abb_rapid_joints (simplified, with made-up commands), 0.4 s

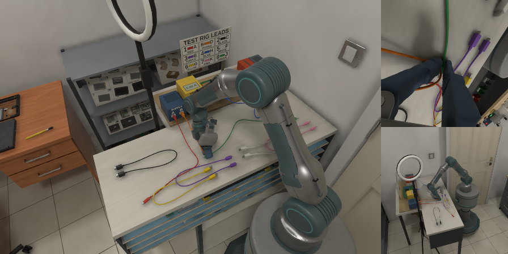R joints -13 32 106 6 67 -82, 446 115 14, -42 0 -91, -91 -3 42, 8. Torso joints 90. Base. Camera -101 427 873, 63 -27 -73, -45 -89 -6
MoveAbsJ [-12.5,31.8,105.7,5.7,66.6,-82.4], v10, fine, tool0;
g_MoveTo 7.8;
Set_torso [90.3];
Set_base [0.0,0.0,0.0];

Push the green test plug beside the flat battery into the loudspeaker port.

MoveAbsJ [-11.4,31.6,106.4,5.3,67.0,-83.3], v30, fine, tool0;
Set_base [-0.1,-0.1,0.0];
